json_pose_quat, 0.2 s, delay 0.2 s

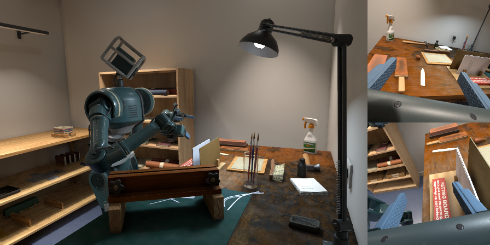R 396 -97 200, 7 88 -47, 100 -9 -3, 82. L 294 446 218, 90 -43 -7, -43 -90 1, 110. Base. Camera 754 -1285 454, -27 95 -15, 96 27 -3
{"right": {"position": [0.396, -0.097, 0.200], "rotation": [0.357, -0.637, -0.572, -0.374], "gripper": 0.082}, "left": {"position": [0.294, 0.446, 0.218], "rotation": [0.155, 0.714, -0.159, 0.664], "gripper": 0.110}, "base": [0.000, 0.000, 0.000]}

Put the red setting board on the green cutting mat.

{"right": {"position": [0.380, -0.105, 0.140], "rotation": [0.273, -0.695, -0.577, -0.331]}}
